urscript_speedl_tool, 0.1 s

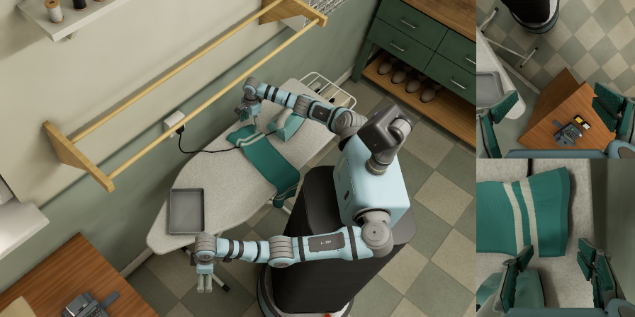R 176 1650 1268, 7 99 -9, -59 12 80, 78. L -4 1514 521, 0 100 0, 4 0 -100, 120. Camera 2571, 6 84 54, 100 -7 0

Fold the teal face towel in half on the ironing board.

speedl(in_tool([-0.001, 0.000, 0.053, 0.01, 0.01, 0.02]), a=5) # right
rq_move(90) # right
speedl(in_tool([0.000, 0.000, 0.000, 0.00, 0.00, 0.00]), a=5) # left
rq_move(0) # left
